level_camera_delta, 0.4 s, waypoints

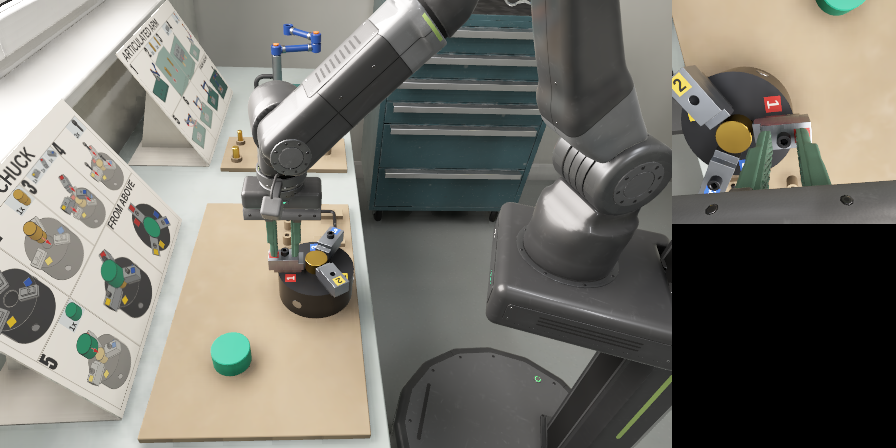R -62 491 535, 0 100 0, -100 0 -4, 22. Base. Camera 602, 2 64 77, 100 -4 0

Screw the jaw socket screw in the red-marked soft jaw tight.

R500501499500399499500 B500500500
